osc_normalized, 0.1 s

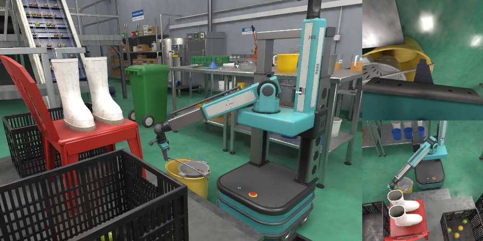R 359 -604 330, -27 -17 -95, -18 -96 22, 0. Camera 1313 784 1107, -60 -75 -28, -77 63 -3

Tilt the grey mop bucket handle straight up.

[-0.068, -0.002, 0.027, 0.006, -0.059, 0.079, 1.00]
